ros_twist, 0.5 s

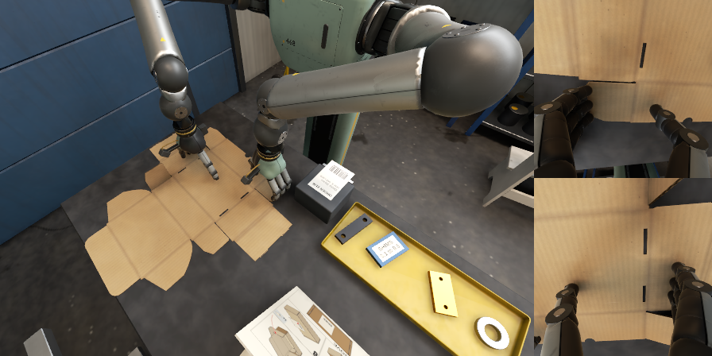R 521 -100 17, 0 0 -100, -2 -100 0, 126, tips 0 -75 145, 23 76 146, 0 75 146, -23 75 146. L 433 117 26, 0 -11 -99, -2 -99 11, 83, tips 0 49 145, 23 -51 147, 0 -52 147, -23 -52 147. Base. Camera 707 421 632, -38 -42 -82, -69 72 -5

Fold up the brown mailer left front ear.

right_twist: {linear: {x: 0.000, y: 0.000, z: 0.000}, angular: {x: 0.00, y: 0.00, z: 0.00}}
right_gripper: {position: 0.118}
right_thumb: {thumb_x: 0.000, thumb_y: 0.000, thumb_z: 0.000}
right_index: {index_x: 0.000, index_y: -0.005, index_z: 0.001}
right_middle: {middle_x: 0.000, middle_y: -0.002, middle_z: 0.002}
right_ring: {ring_x: 0.000, ring_y: -0.003, ring_z: 0.002}
left_twist: {linear: {x: -0.001, y: -0.026, z: 0.073}, angular: {x: -0.02, y: 0.00, z: -0.01}}
left_gripper: {position: 0.067}
left_thumb: {thumb_x: 0.000, thumb_y: 0.000, thumb_z: 0.000}
left_index: {index_x: 0.000, index_y: 0.005, index_z: 0.000}
left_middle: {middle_x: 0.000, middle_y: 0.008, middle_z: 0.000}
left_ring: {ring_x: 0.000, ring_y: 0.008, ring_z: 0.000}
cmd_vel: {linear: {x: 0.000, y: 0.000}, angular: {z: 0.000}}
